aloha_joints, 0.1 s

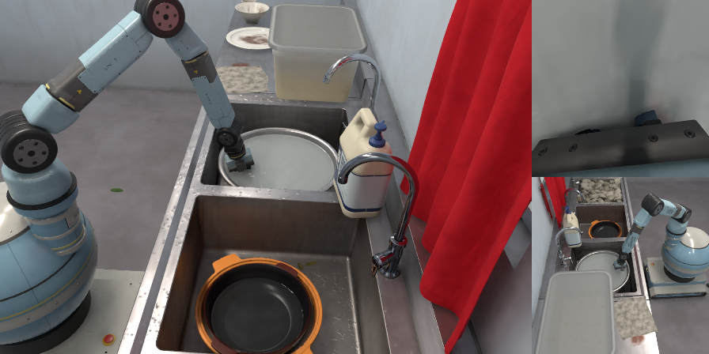R joints -39 53 -10 110 42 4 68, 726 326 87, 26 7 -96, 93 24 27, 31. Camera 836 -933 1107, -2 78 -62, 100 5 3
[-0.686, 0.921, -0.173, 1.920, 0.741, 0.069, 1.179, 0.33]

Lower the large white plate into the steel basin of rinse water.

[-0.741, 0.999, -0.269, 1.834, 0.722, 0.282, 1.228, 0.27]
